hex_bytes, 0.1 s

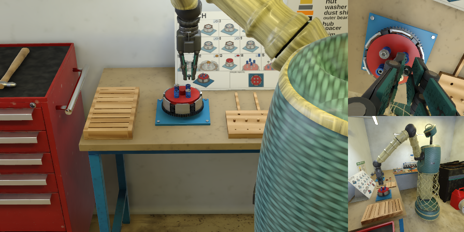R 33 742 1474, 0 100 -2, 100 0 -2, 14. Base. Camera 895, -1 53 85, 100 3 0

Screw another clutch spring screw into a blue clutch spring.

8047FA86E800800800FF0800800800
